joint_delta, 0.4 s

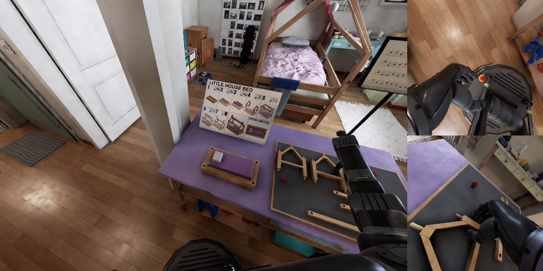R joints 26 46 1 46 3 -83 93, 337 -729 784, 1 -1 -100, -50 -87 0, 30, tips 15 24 124, 21 70 126, 4 70 125, -12 70 122, -28 72 109. L joints -33 19 -3 71 56 -31 36, 69 258 510, -6 -76 -65, -42 -57 71, 60, tips 15 -9 124, 21 -84 126, 4 -84 125, -12 -85 122, -28 -87 109. Torso joints 344. Base. Head -8 46. Camera 73 -13 1437, 68 -10 -73, -14 -99 0

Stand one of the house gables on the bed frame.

R500500500500500500500484t501512500i500492500m500500500r500490500l500501500 L500500500500500500500501t500500500i500500500m500500500r500500500
